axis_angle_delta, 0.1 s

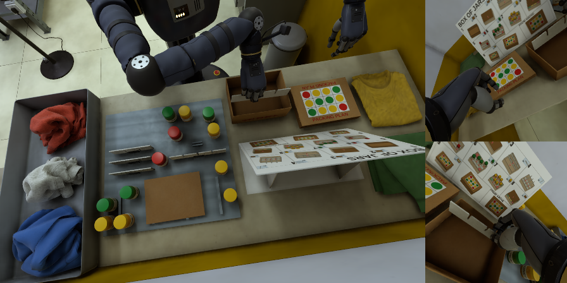R 472 68 119, 1 -3 -100, 96 -28 1, 0, tips 16 42 124, 22 55 125, 5 55 123, -10 40 66, -22 39 59. L 473 378 152, 0 0 -100, -94 33 0, 13, tips 15 -27 124, 15 -66 125, 7 -44 74, -10 -40 66, -22 -39 59. Base. Camera 729 -193 733, -27 8 -96, 47 88 -6

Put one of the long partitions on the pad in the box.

right position: 0.1 0.2 -0.6; rotation: 0.96 -0.28 0.02 0.4; thumb: 0.1 1.4 -0.6; index: -0.1 -0.6 -0.2; middle: 0.0 -0.6 -0.3; ring: 0.0 0.0 0.0; little: 0.0 0.0 0.0
left position: 0.0 -0.1 0.0; thumb: 0.0 0.0 0.0; index: -0.1 0.0 0.0; middle: 0.0 0.0 0.0; ring: 0.0 0.0 0.0; little: 0.0 0.0 0.0
base: 0.0 0.0 0.0
